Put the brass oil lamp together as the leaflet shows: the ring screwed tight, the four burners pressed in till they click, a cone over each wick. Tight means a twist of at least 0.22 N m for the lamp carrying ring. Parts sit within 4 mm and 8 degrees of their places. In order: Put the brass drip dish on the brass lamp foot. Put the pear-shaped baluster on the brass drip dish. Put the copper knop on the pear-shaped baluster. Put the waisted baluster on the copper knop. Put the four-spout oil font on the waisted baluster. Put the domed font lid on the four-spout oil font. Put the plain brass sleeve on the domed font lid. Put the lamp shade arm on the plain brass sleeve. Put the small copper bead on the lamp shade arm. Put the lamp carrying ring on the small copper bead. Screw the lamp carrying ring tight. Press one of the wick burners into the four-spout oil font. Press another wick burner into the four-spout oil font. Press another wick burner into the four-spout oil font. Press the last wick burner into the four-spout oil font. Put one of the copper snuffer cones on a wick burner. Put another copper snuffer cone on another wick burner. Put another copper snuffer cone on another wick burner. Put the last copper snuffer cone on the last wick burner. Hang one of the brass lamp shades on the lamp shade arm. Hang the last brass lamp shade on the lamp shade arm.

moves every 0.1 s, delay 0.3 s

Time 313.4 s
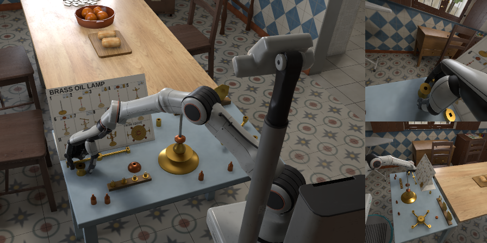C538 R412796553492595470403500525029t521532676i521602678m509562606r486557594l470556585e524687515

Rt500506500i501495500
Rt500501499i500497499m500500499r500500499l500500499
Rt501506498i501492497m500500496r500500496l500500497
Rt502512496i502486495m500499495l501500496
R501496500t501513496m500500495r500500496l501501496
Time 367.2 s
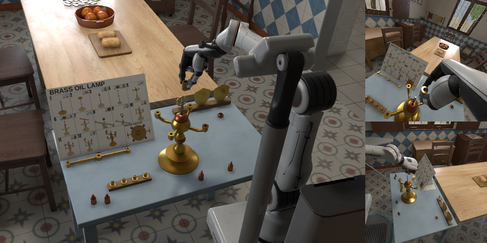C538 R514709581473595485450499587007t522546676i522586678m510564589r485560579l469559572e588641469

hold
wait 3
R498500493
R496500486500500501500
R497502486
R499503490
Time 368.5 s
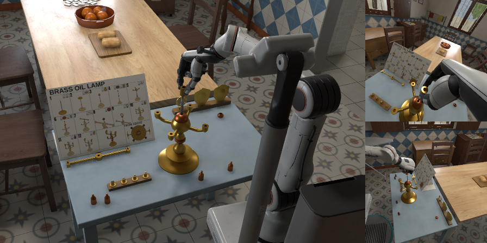C538 R512711576473595484450500586007t522546676i522586678m510564589r485560579l469559572e589641465

R501501500
R501503500
R501504500
R501504499
R501504499
R501504499
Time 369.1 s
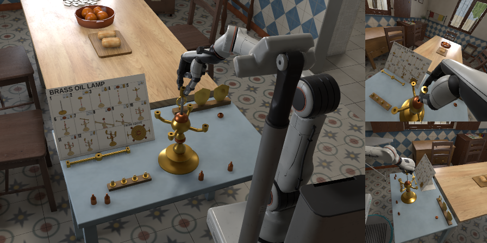C538 R512712576473595484449501586007t522546676i522586678m510564589r485560579l469559572e589641465

R501504500
R501504500
R501504500
R501504499
R501504499
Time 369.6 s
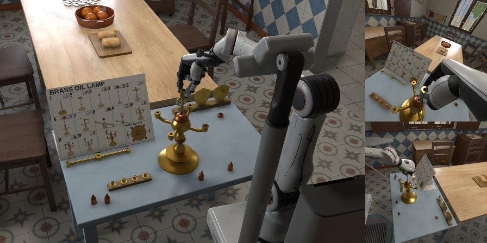C538 R512714576473595484449500586007t522546676i522586678m510564589r485560579l469559572e589641466

R501504499
R501504500
R501504500
hold
R501501499
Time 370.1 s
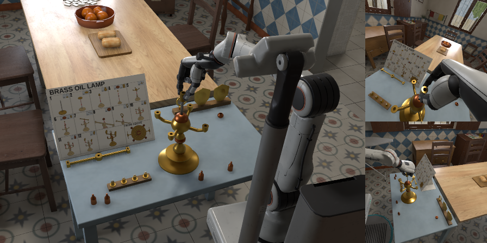C538 R512717576473595484449500586007t522546676i522586678m510564589r485560579l469559572e589641466

hold
hold
R501509500
R501520500
R501526499
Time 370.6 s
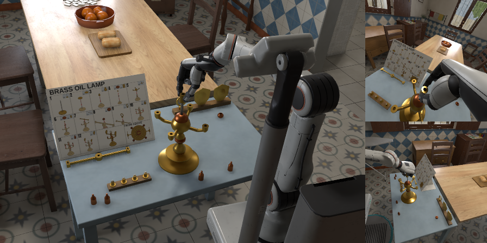C538 R512719576473595484449500586007t522546676i522586678m510564589r485560579l469559572e589641466

R501526499
R502520499
R502513499
R502508499
R501505499
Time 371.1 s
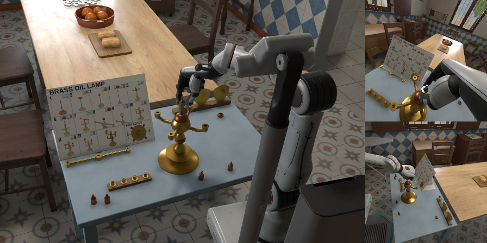C538 R512729576473595484449501586007t522546676i522586678m510564589r485560579l469559572e588641469

hold
hold
hold
R502499500t501506498i501494498
Rt500499500i500499500
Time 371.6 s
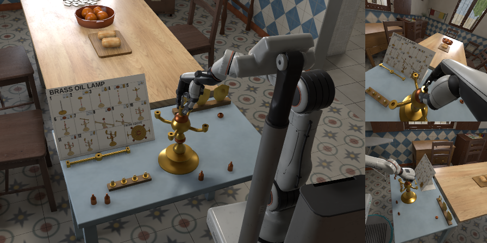C538 R512734576473595484449500586007t522546676i522586678m510564589r485560579l469559572e587641470

R502498500i500501500
R503496501t500498500i500501500
R507491503t500498500i500502500
R511484506t500497500i500502500
R516481510500502499500t499493500i499508499m500499506r500500504l501498504
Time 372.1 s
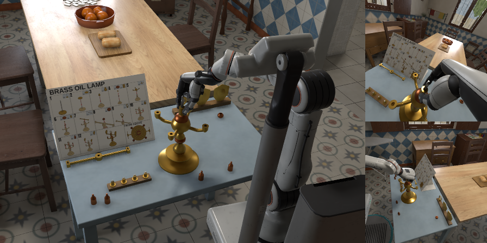C538 R513733576473595484449500586009t522545676i522588679m510564589r485560579l469559572e587641470

R519484513499505497500r500498505l500498505
R519496516498509494500t500496500m500497507r500498510l501498508
R520509517498511491500i500501500m499499508r500498507l501498506
R521524519497510490500m499500507r500500505l500500504
R521533519497509490500m499502505r500500503l500500502
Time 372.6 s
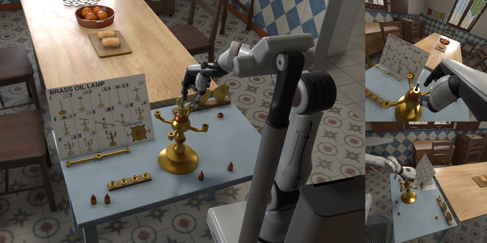C538 R519726580474595484453501588019t521538676i521595678m510562594r486559583l469557575e588641468

R514536513498507492500m500500503r500500503l501500503
R507532506499504495500m500500503l501500502
R503524501r500499502l501499502
R502516499
Rm500501501
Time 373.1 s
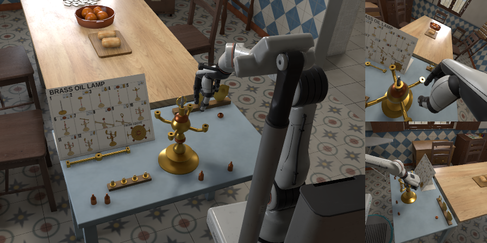C538 R530739589486597482470513594021t521537676i522597678m509561603r486558592l469556583e585641477

R500501499
hold
hold
hold
R500499500
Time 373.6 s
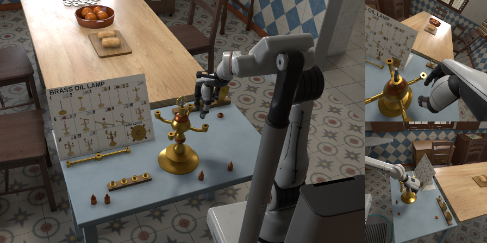C538 R531747589487598482471514595021t521537676i522597678m509562605r486557594l470555585e584642480

R499499500
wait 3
R500500500
R499500500
R499499500
R500499500
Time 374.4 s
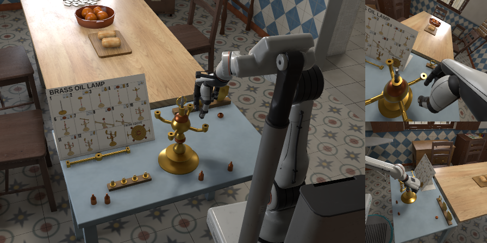C538 R530747590488598482471514595021t521537676i522597678m509562605r486557594l470555585e584642481

hold
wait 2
R500499500
R498499500
hold
hold
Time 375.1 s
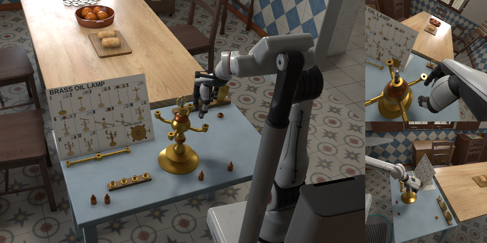C538 R530747590488598482471514595021t521537676i522597678m509562605r486557594l470555585e583642481

hold
hold
R500499500499500501500
hold
R500500500
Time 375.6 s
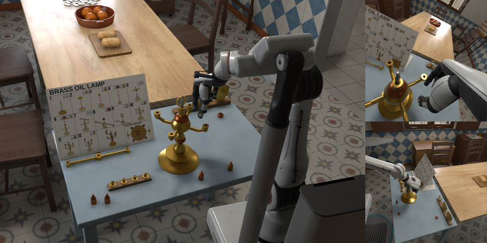C538 R529747590488598482471514595021t521537676i522597678m509562605r486557594l470555585e583642481

hold
hold
hold
R505493498t500496500i500503500
R507485497501501499500
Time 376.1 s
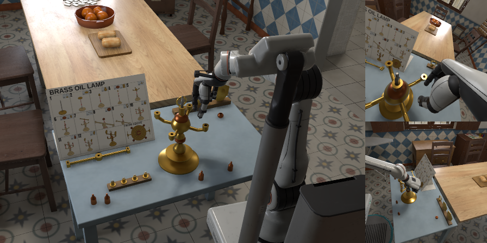C538 R529747590487597481471515595021t521537676i522597678m509562605r486557594l470555585e583642482

R501475502
R490469508502500500500
R475472517502501500500
R463479521503502499500
R453489516503504499500
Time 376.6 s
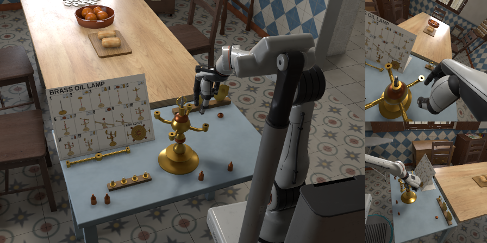C538 R529739591487598483472513595026t521533676i522599678m509562606r486557594l470555585e584642479

R448495507503505499500
R446502500504505499500
R447507495504505498500
R448510492503505498500
R448512490502504499500
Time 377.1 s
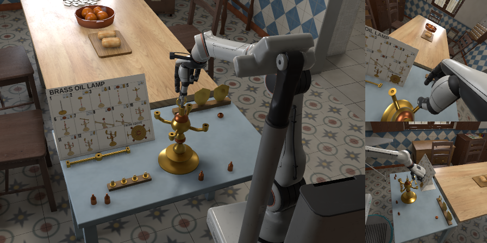C538 R507732600489599488479510597026t521533676i522600678m509562606r486557594l470555585e577644488

R450515489502503499500
R452517488503503499500
R452519486503502499500
R455521484502502498500
R457524483502501498500
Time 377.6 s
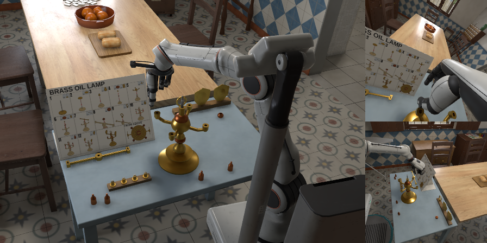C538 R478739597492599493488506599026t521533676i522600678m509562606r486557594l470555585e563649496

R459525482502501499500
R460527480502500499500
R462529479502499499500
R465530479502499500500
R466532477502499500500
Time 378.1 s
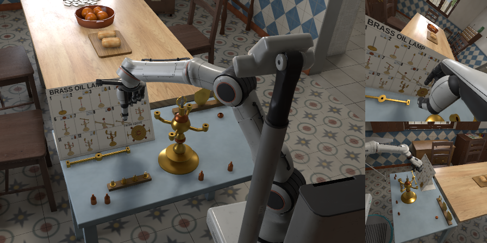C538 R453752589497600496491503600026t521533676i522600678m509562606r486557594l470555585e545658500

R468534476502498499500
R471534477
R479534482501498500500
R487532488
R493524494
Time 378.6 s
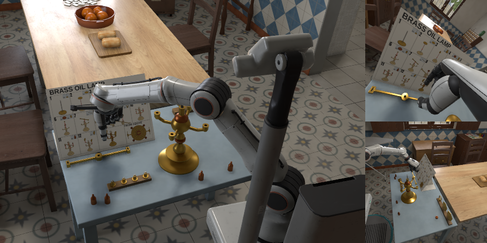C538 R433770578500600499489501599026t521533676i522600678m509562606r486557594l470555585e529670500

R499515498
R501506499
hold
hold
hold
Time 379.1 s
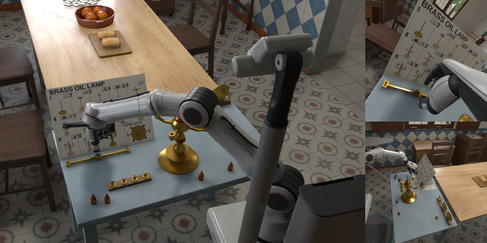C538 R427784573500600500488500599026t521533676i522600678m509562606r486557594l470555585e522679500

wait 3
R502498500
hold
hold
R501499500
hold
R501500500
R501509501500499500500
R501518502
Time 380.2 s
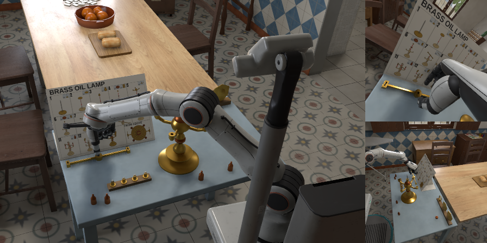C538 R427784574500600500488500599026t521533676i522600678m509562606r486557594l470555585e522679500

R501524502
R501523501
R501518500
R501511500
hold
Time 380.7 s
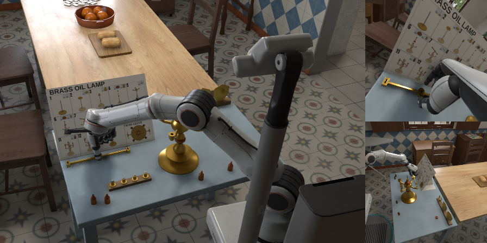C538 R427793575500600500487500599026t521533676i522600678m509562606r486557594l470555585e520682501

hold
Ri499502500
Ri499502501
hold
Ri499502501
R502500500
hold
Rt500502500i500497500
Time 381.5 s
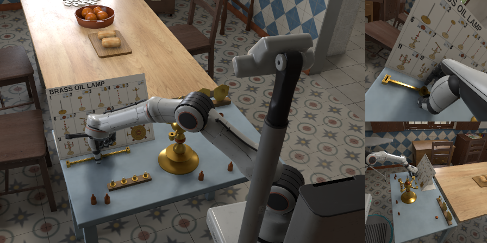C538 R427797575500600500487500599026t521533676i521599678m509562606r486557594l470555585e519685502

Rt500508501i500490500
Rt500511501i501486500
Rt500511500i501487500
Rt500503499i500497499
Rt500505498i501493497m500500499r500501499l500501499
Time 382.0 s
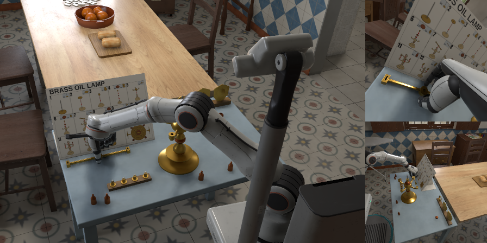C538 R427797575500600500487500599018t521538677i521593679m509562606r486557594l470555585e519685502

Rt501511497i502488496m500499495r500500496l501500496
Rt501515496i502484495r500500496l501501496
R501496499m500500495r500500496l501501496
R501486499t501516496m500500495r500500496l501501496
R501474500r500501496
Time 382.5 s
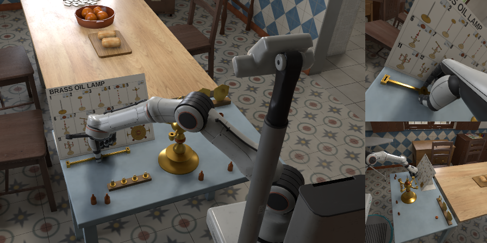C538 R427798575500600500487500599012t521542677i522587678m509562603r486557591l470555582e519685502

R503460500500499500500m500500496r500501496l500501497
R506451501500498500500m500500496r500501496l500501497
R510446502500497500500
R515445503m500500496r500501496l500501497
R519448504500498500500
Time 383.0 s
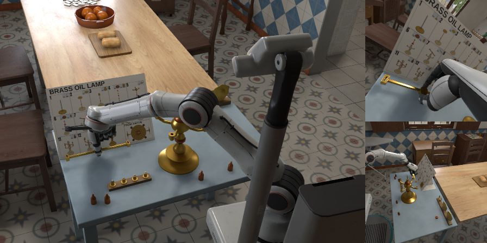C538 R428785575500600500486500599011t521542677i522587678m509562596r486558585l470557577e521680501

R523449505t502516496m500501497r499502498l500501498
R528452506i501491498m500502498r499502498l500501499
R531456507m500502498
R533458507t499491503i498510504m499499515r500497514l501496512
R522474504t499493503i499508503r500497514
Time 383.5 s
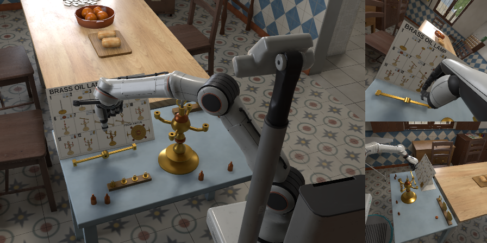C538 R437757577499600501482499598000t522556673i524574674m509563590r486559580l469559573e534665497

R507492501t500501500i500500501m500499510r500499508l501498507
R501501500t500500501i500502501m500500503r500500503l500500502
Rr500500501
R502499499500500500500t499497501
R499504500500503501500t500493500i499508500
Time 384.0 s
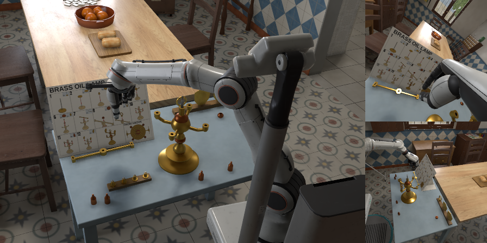C538 R447744579499600500482500598000t522552675i523579677m509562604r486557592l470555583e545656494

R497513500500507501500t500488500i499512500
R493525499500511502500t500487500i499514499
R490533499500514503500i499509500
R488542498500517505500
R487546498500517506500
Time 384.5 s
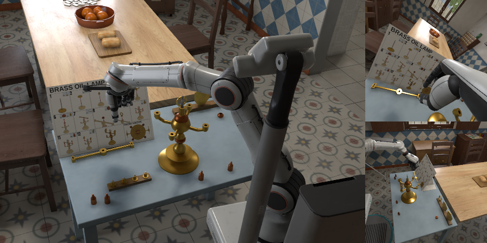C538 R446748579498600500490500599014t521541677i522591678m509562605r486557594l469555584e543658495

R487543498501517507500
R487535498502517507500
R488530499502515505500
R490531500501512504500
R493526500501507503500
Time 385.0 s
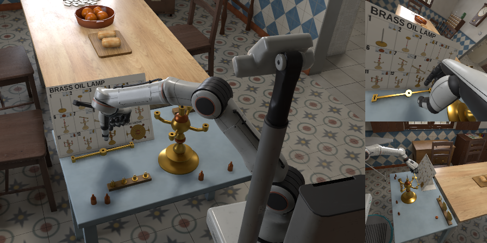C538 R438771579488599502522500598023t521535676i522598678m509562605r486557594l469555584e530669499

R497517500501503501500
R499507500
R501503500
hold
hold
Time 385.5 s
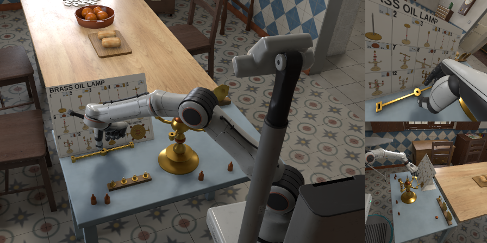C538 R433784580484599507537500593023t521535676i522598678m509562605r486557594l469555584e521680501

R501498499
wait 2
R500498499500503501500
R500498499500507501500
R499498499500510500500
R498499500500512500500
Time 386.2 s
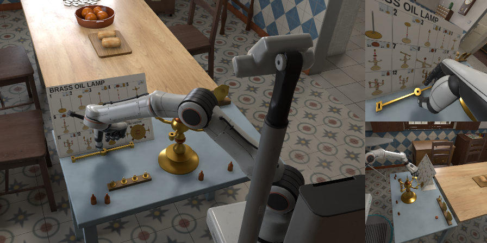C538 R433785580484598507537500593023t521535676i522598678m509562605r486557594l469555584e521681501

R498499500500512500500
R498499499500510500500
R499498499500507500500
R500499499500504500500
hold
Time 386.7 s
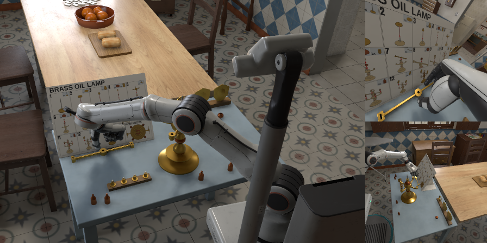C538 R432784580485598510555500583023t521535676i522598678m509562605r486557594l469555584e517687501

hold
hold
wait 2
R501506503500500499500
R501514506
R500521506
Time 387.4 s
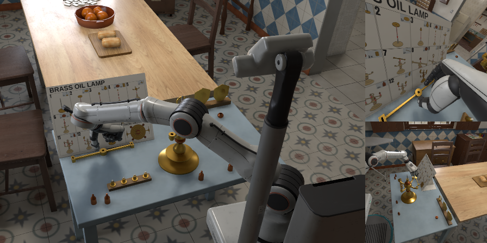C538 R432784580485598510559500580023t521535676i522598678m509562605r486557594l469555584e515691502

R499520504
R500516502
R500510501
hold
R501500500
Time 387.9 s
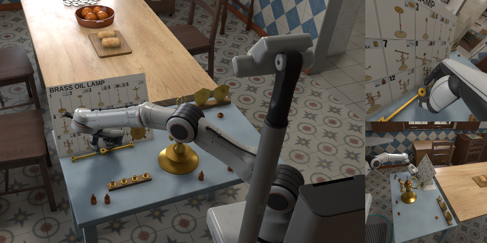C538 R431793582487599510559500580023t521535676i522598678m509562605r486557594l469555584e513697504

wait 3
R501499499
R501501499
R501502500
R501503500
R501503500i500502500
